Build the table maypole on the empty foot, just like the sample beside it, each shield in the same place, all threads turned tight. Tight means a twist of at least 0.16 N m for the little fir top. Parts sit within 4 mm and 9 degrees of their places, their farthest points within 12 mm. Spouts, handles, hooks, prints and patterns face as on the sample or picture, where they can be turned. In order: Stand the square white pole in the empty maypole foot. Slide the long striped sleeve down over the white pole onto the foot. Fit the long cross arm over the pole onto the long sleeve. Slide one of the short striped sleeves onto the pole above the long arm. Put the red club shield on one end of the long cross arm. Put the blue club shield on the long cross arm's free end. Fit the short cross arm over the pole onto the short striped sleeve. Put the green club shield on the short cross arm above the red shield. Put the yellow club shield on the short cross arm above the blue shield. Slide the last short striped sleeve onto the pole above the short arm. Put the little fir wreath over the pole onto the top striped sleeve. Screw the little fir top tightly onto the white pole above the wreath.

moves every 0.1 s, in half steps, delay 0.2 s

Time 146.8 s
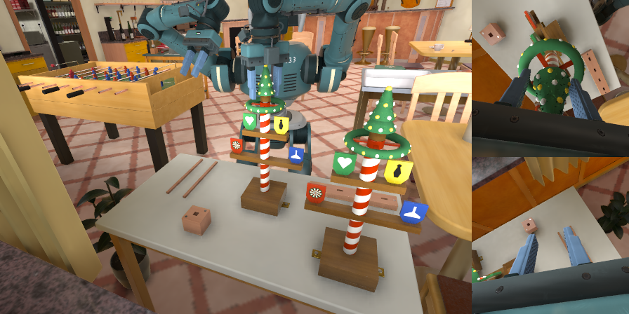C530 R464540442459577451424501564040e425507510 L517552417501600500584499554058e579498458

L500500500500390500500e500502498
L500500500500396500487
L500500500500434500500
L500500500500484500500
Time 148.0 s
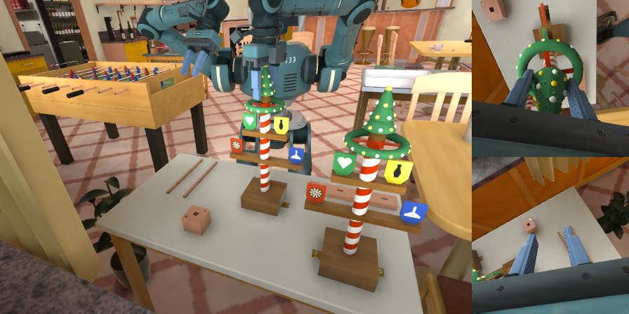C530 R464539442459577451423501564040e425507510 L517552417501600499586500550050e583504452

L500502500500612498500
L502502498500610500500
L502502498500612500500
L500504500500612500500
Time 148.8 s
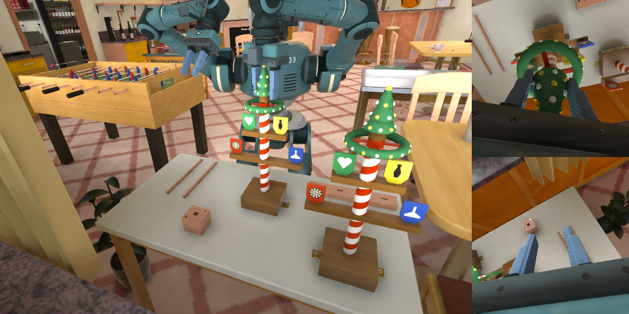C530 R464539442459577451424501564040e425507510 L517551417501600500545499411050e585511445

L500504500500614500500
L500504500500612500500
L500504500500612500500
L500504500500612500500
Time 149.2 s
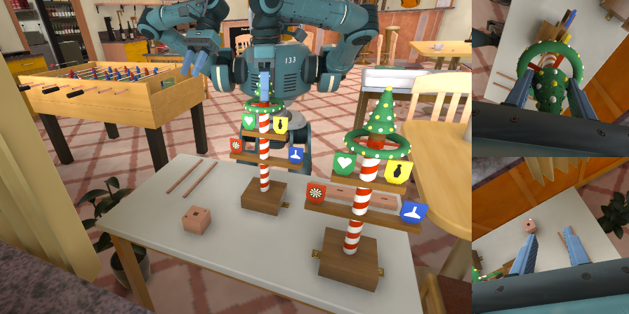C530 R464540442459577451424501564040e425507510 L517551417501600500465500406050e585515443

L500506500500614500500e499512492
L500506500502612500500
L500506500502612500500e500500500
L500506500500612500500
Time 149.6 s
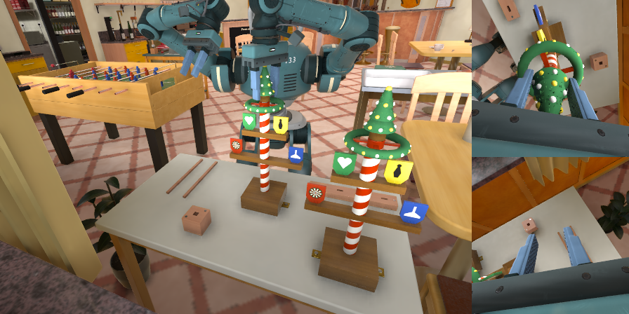C530 R464539442459577451424501564040e425507510 L517551417501600499408501461050e584518441

L500506500500614500500
L500506500502614500500e497512494
L498506500502612500500
L498506500502606500500
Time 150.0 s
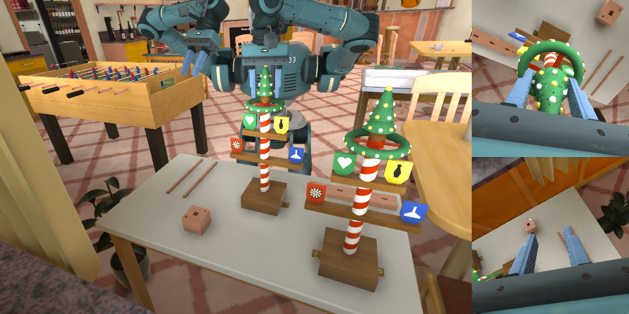C530 R464540442459577451423501564040e425507510 L517551417501600499409501541050e584519441

L500506500502568500500
hold
hold
hold
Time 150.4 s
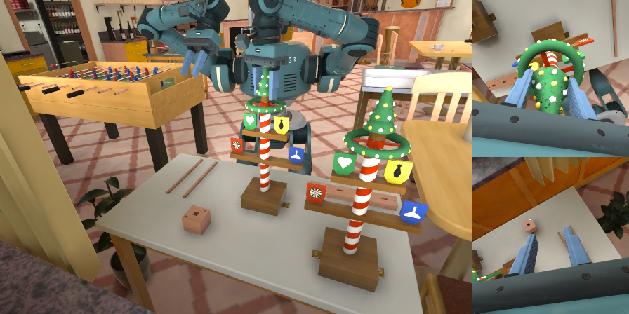C530 R464540442459577451424501564040e425507510 L517551417501600499448501585050e584521440

L500500500500500500500
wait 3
L500504500500494500510
L500506502502482500508
L500504502502446500500
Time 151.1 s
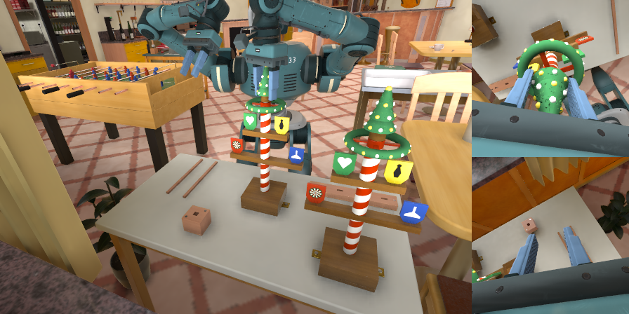C530 R464540442459577451424501564040e425507510 L517551417501600499448501585050e584521440

L498500500500410500500e501480510
L498498500498390500500e502468516
L500498500500388498500
L500500500500388500500
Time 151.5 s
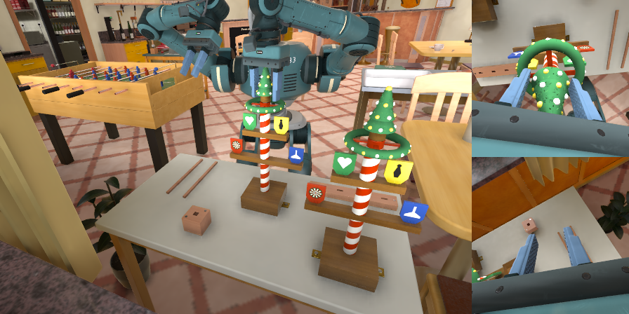C530 R464540442459577451424501564040e425507510 L517552417501600500415501553058e585518442

L500500498500388500500e502480512
L500498500498386500500
L500498502500388500500
L500500500500388500500
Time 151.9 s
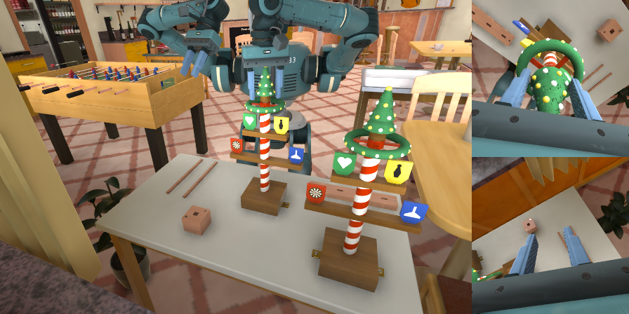C530 R464539442459577451424501564040e425507510 L517552416501600500404501474058e585513444

L500500498500388500500
L498500500500388500500e496478517
L498500502500388500500
L500498500498386500500
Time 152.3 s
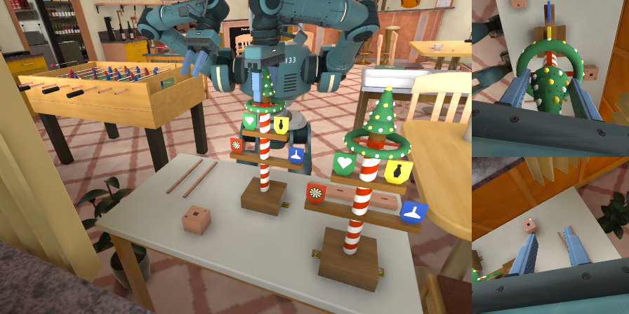C530 R464540442459577451424501564040e425507510 L517552417501600500453500412058e584510446

L500500500500388500500
L500500500500388500500
L500500500500388500500
L500498500500386500500
